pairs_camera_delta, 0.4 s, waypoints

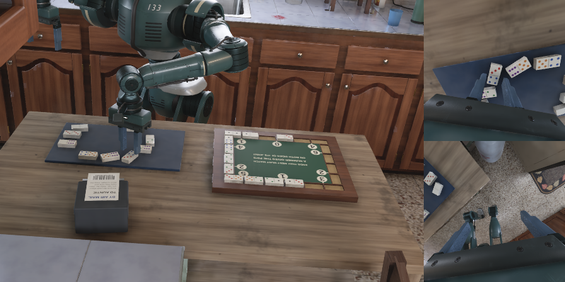R -544 -321 1653, -7 86 50, -88 -29 38, 110. L -231 18 1447, -7 86 50, -90 -27 34, 35. Base. Camera 1647, 7 -86 -50

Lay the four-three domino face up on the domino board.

R: position x=+0 y=+0 z=+0 | L: position x=+0 y=+13 z=+6
